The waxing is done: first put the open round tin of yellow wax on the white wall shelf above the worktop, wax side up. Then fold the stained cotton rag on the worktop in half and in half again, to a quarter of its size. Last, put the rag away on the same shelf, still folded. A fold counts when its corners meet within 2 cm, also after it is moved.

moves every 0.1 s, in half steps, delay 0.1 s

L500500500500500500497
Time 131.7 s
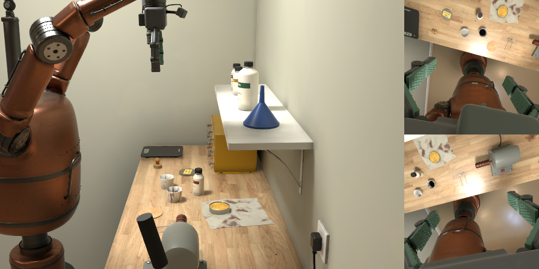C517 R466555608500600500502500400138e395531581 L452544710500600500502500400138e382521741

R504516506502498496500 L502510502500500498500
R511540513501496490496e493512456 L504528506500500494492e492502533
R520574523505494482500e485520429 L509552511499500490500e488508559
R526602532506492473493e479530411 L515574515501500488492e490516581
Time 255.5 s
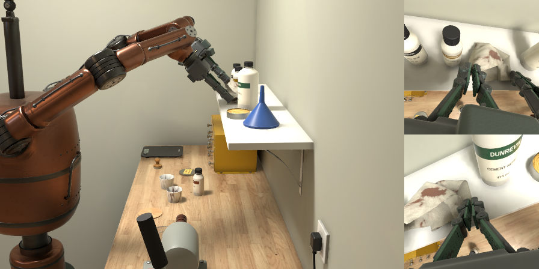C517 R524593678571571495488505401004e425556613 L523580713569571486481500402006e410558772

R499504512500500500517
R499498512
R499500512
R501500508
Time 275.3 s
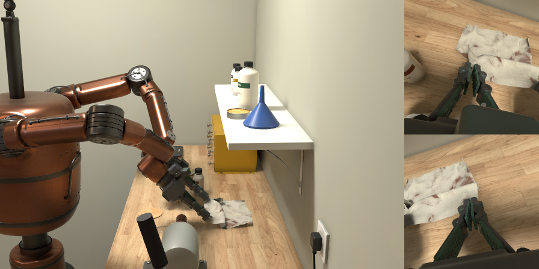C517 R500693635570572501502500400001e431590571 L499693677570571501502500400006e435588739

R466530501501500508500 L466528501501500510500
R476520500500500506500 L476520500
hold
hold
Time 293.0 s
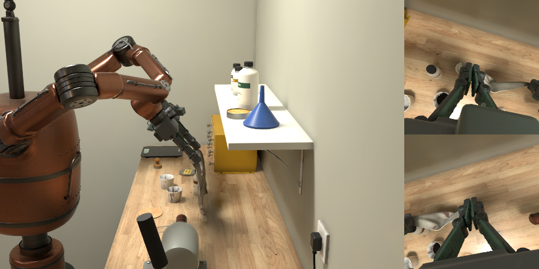C517 R494639638564576502502500400001e414560563 L493639676564577501502500400002e420557751

hold
hold
hold
hold
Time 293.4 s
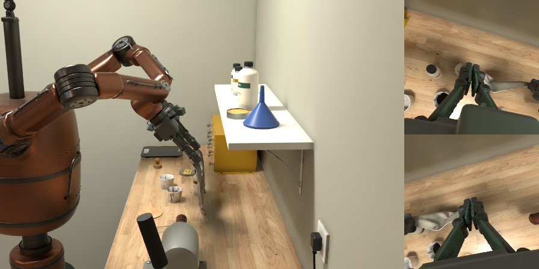C517 R494639638564576502502500400001e414560563 L493639676564577501502500400002e420557751

hold
hold
hold
hold
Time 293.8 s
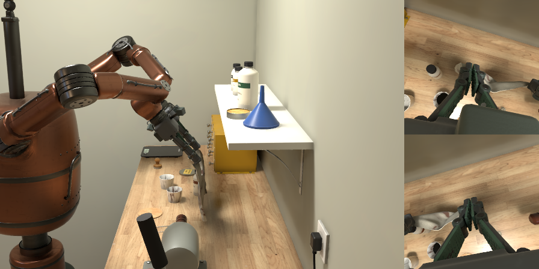C517 R494639638564576502502500400001e414560563 L493639676564577501502500400002e420557751

hold
hold
hold
hold
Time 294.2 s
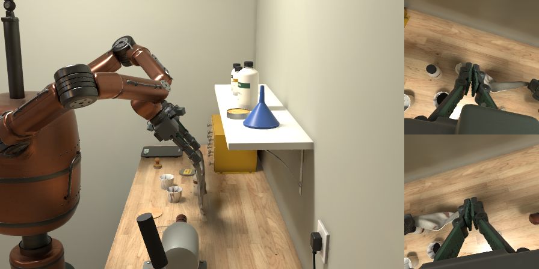C517 R494639638564576502502500400001e414560563 L493639676564577501502500400002e420557751

hold
hold
hold
R510520497500502498500 L512520503500500498500
R524542494500502496500 L525542506500500496500
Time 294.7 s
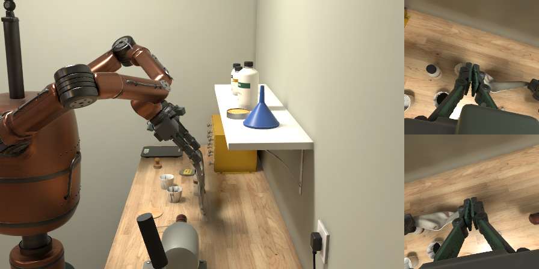C517 R494639638564576502502500400001e414560563 L493639676564577501502500400002e420557751

R540562493500500494500 L539562509500500494500e521528486
R550568494500500494500 L549568508502502494500
R554566496499500492500 L555566506501502492500
R556562498501500492500 L556562504501500490500
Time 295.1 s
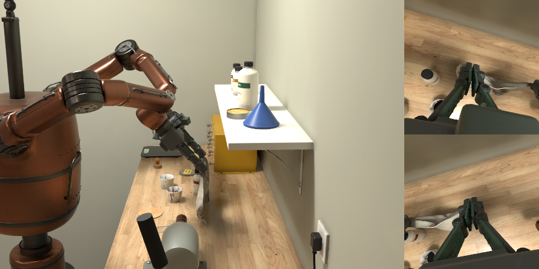C517 R501650637567574501501500400001e419566566 L500650677567575501502500400002e424563748

R560560500501500490500 L560560504499500490500
R566560499501500490500e532536528 L564558503499500490500
R566560499499500492500e532538530 L566558503499500492500
R566556501499500492500 L566556501499500492500
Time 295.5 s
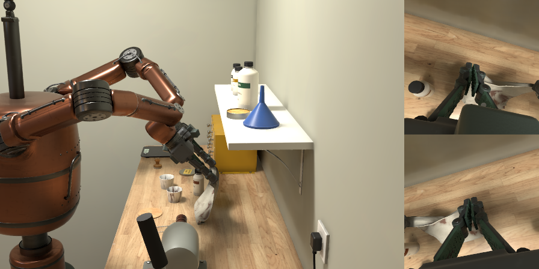C517 R512660637570571501501500400001e425572570 L511660678570571501502500400002e429570744

R564556501499500492500 L564556501499500492500
R564558501 L564558501
R564558501 L564560501500500494500
R562558501500500496500 L564558503
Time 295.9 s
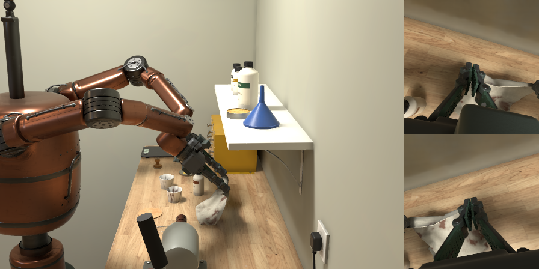C517 R523669637573569501501500400001e430581575 L522669678573569502502500400002e433580740

R556552502502500494500 L558552502500502496500
R544546501 L546546503
R512536499500500500500 L510536499500502500500
R476528500500498506500 L474528500500500504500
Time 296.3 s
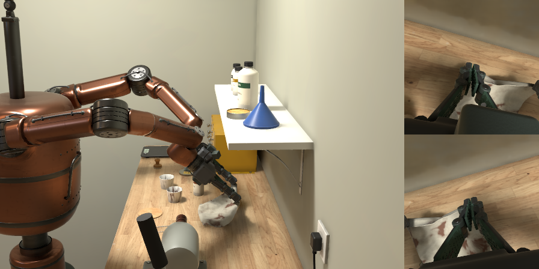C517 R530677637574567501501500400001e433587578 L530677678573568501502500400002e435587738

R446526498499500510500 L444526498501500510500
R430528497501500512500 L432526499499500512500
R430534499499500514500 L430534499499500514500
R434542499499500514500 L434542499499500514500
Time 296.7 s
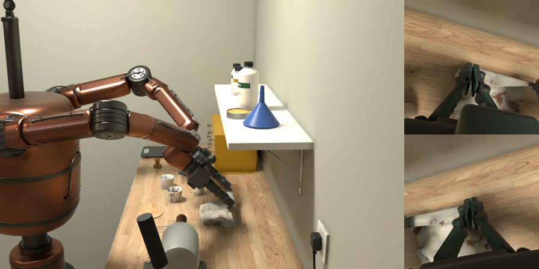C517 R522681637571571501502500400001e433588577 L521681678570571501501500400002e435587738

R442542500499500514500 L442544500501500512500
R450538500501500512500 L450538500501500510500
R466524501 L466524499
L482512499500500504500
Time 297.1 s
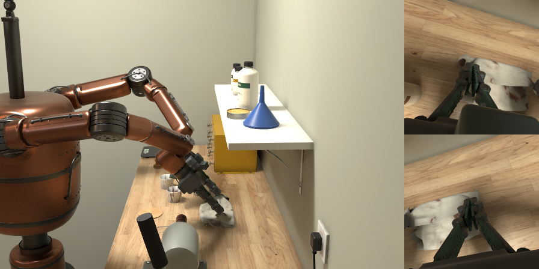C517 R513688637565576501502500400001e432589575 L512688678565576501501500400002e435588740

R494504500
hold
L500500500500500502500
hold
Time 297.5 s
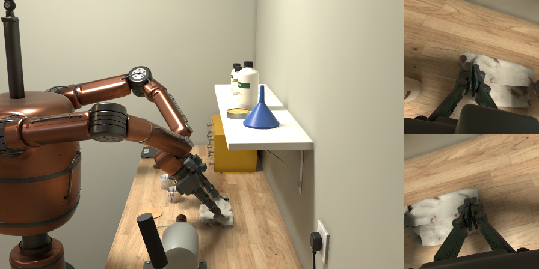C517 R512689637564577501502500400001e432589574 L511689678564576501501500400002e435588740

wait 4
R498498500
hold
hold
R500498500
hold
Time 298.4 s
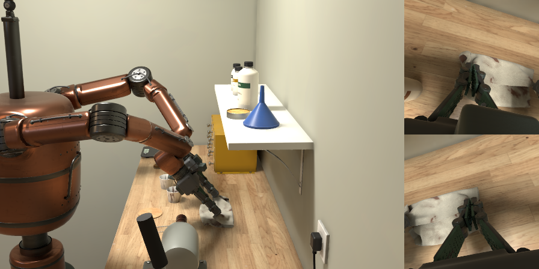C517 R512689637564577501502500400001e432589574 L511689678564577501501500400002e435588740

hold
R494472498 L494472498500500498500
R488444497500500498500e485458491 L488444497e488456505
R482408497500500496500 L482408495500500496500
R476388496 L476388496500500496500
R473378494500500496500 L474378496500500496500
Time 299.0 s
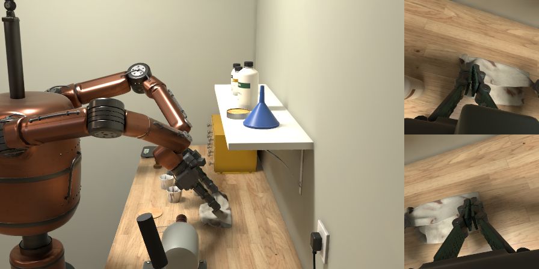C517 R510680636565576501502500400001e429581572 L509680677565576501501500400002e433580742

R471376494 L471376494500500496500
R468380496500500496500 L470380496
R464384497500500496500 L464384497500500496500
R458390499500500496500 L458388499500500496500
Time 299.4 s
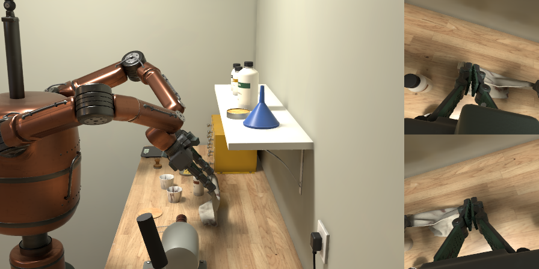C517 R505660636567574501502500400001e422570566 L505660677567574501501500400002e427568746

R456394499500502496500e454442477 L454394499502498496500
R452402500500502496500e454446479 L452400500502498496500
R450412500500500496500e456450481 L450412498502500496500
R448428498500500496500 L448428500500500494500
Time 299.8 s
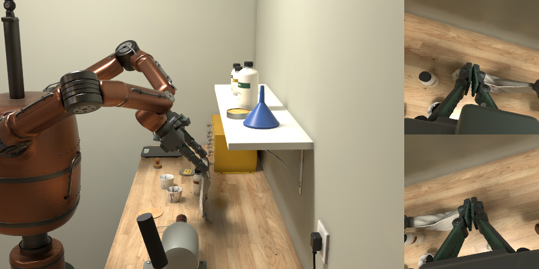C517 R498643635569573501502500400001e414561562 L497643676569573501502500400002e421558749

R448444500500500494500 L448444498500500494500
R446458500500500494500 L446460500
R448470500500500494500 L448470500500500496500e472466502
R462480499 L462480499e480476499
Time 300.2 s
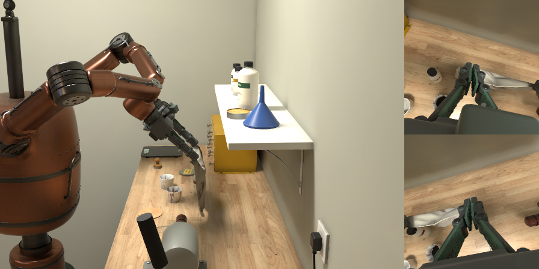C517 R491634635571571501502500400001e410558560 L490635676571571501501500400002e417553751

hold
hold
hold
hold
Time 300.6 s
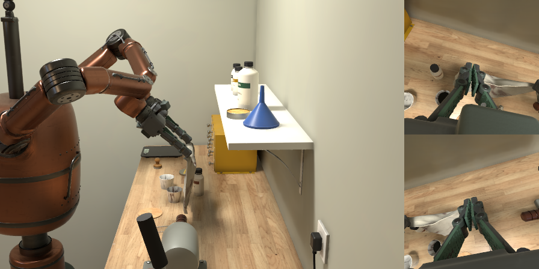C517 R486632635572569501502500400001e407556558 L485632676572570501501500400002e415550751

hold
hold
hold
hold
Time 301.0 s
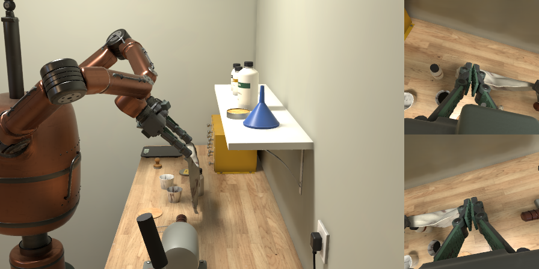C517 R486632635572570501502500400001e408556559 L485632676572570501501500400002e415550751

L498498500
hold
hold
hold
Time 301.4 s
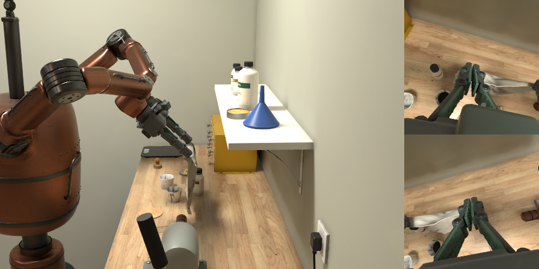C517 R486632635572570501502500400001e408556559 L485632676572570501501500400002e415550751

hold
hold
hold
hold
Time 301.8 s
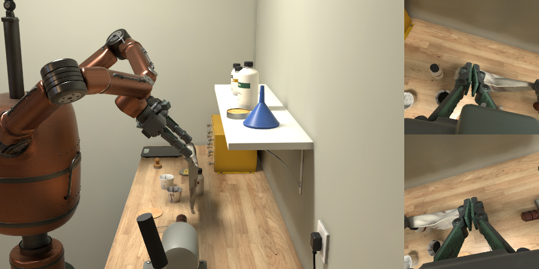C517 R486632635572570501502500400001e408556559 L485632676572570501501500400002e415550751

hold
hold
hold
hold
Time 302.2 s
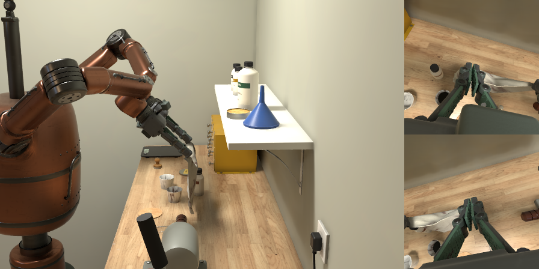C517 R486632635572570501502500400001e408556559 L485632676572570501501500400002e415550751

R500502500 L500504500
R506520500 L506520502
R514540501 L514542501
R524558500 L526556502502500498500
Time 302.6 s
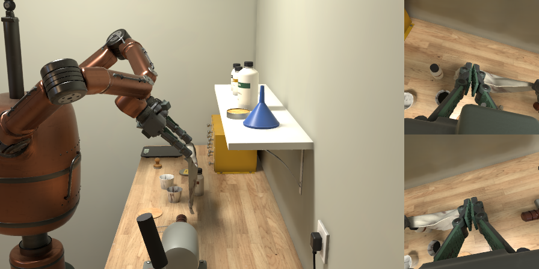C517 R486633635572569501502500400001e409557559 L485633676572570501501500400002e416551751

R536562501500500498500 L536562501
R544558501 L544556501500500496500
R552548502502500496500e532526522 L550550500500500496500
R560538500502500496500 L560538502
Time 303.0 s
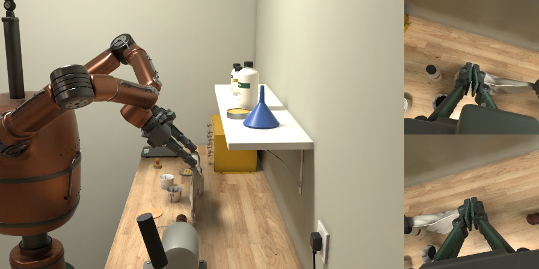C517 R492643635572569501502500400001e414562562 L491643676572569501501500400002e421557748

R566530501500500494500 L566530501500500496500
R570522501500500494500 L570522501500500496500
R570514503 L572516501500500494500
R572510501502500494500 L572512503500500494500
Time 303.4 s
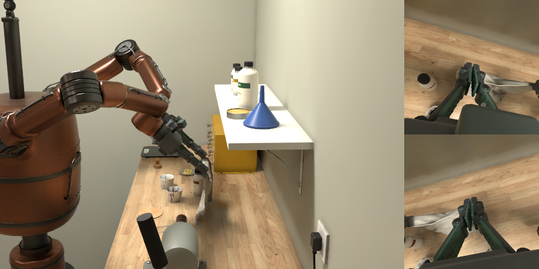C517 R503648635574567501502500400001e419566565 L502648676574568502502500400002e425563746

R572506503 L572508503500500494500e517524483
R568508501500500494500 L568506503500500494500
R560504502500500494500 L560506502
R540504501 L540502501
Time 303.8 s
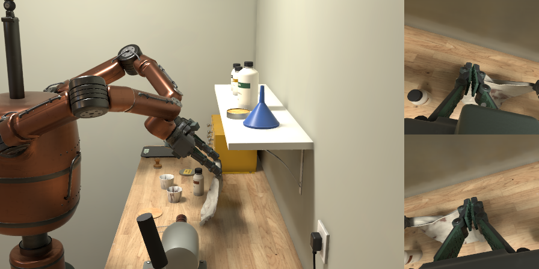C517 R515650636576565501502500400001e423570569 L514650677576565502502500400002e427567743

L520500501
hold
L500498500500502498500
hold
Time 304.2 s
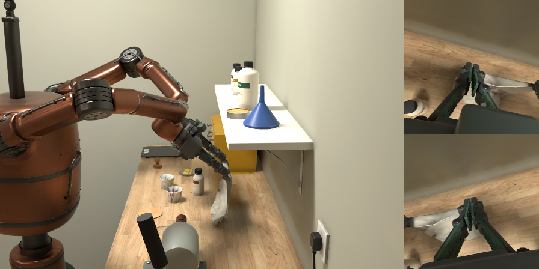C517 R519650636577564501502500400001e424571570 L518650677576565501502500400002e428568743

hold
hold
hold
hold
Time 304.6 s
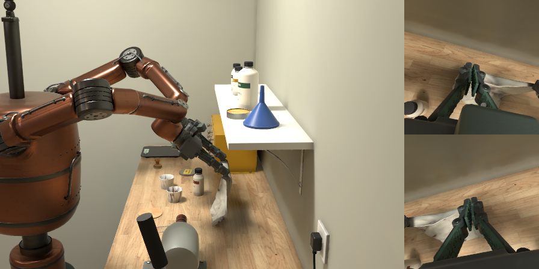C517 R519650636577564501502500400001e424571570 L518650677577564501501500400002e428568743

R500498500
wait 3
R518512501 L518512499
R538524499 L538524499
R556540500 L556540500
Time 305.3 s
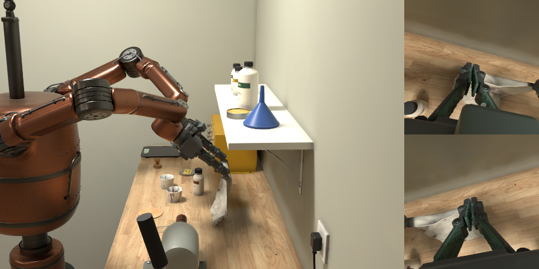C517 R520650636577564501502500400001e425572571 L519651677577564501501500400002e429570742

R564548501 L564548503
R560554502 L560554502
R556554502e528544532 L556554502
R552558500e526544532 L552558500
